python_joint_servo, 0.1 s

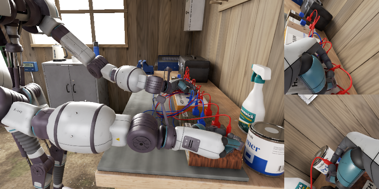R joints 41 31 -20 59 46 -7 72, 953 -431 97, 77 60 -21, 61 -79 0, 0, tips 27 47 134, 27 71 137, 9 56 78. L joints 53 -1 -47 54 -42 -68 162, 957 12 87, 93 -13 -34, -14 -99 1, 0, tips 24 -46 135, 27 -70 137, 9 -56 78. Torso joints 566. Base. Camera 741 -881 377, -9 94 -33, 100 9 0
right.servo_j([0.723, 0.537, -0.346, 1.022, 0.809, -0.122, 1.258])
right.gripper.move(0.000)
right.move_thumb(0.027, 0.047, 0.134)
right.move_index(0.027, 0.071, 0.137)
right.move_middle(0.009, 0.056, 0.078)
left.servo_j([0.923, -0.015, -0.822, 0.941, -0.731, -1.190, 2.835])
left.gripper.move(0.000)
left.move_thumb(0.024, -0.046, 0.135)
left.move_index(0.027, -0.070, 0.137)
left.move_middle(0.009, -0.056, 0.078)
torso.move(0.566)
base.move(0.000, 0.000, 0.000)

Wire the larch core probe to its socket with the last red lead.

right.servo_j([0.720, 0.536, -0.342, 1.025, 0.808, -0.121, 1.258])
right.move_thumb(0.027, 0.059, 0.127)
right.move_index(0.029, 0.060, 0.130)
left.servo_j([0.919, -0.016, -0.825, 0.924, -0.732, -1.177, 2.846])
left.move_thumb(0.028, -0.070, 0.119)
left.move_index(0.032, -0.047, 0.121)
left.move_middle(0.009, -0.056, 0.079)
torso.move(0.568)
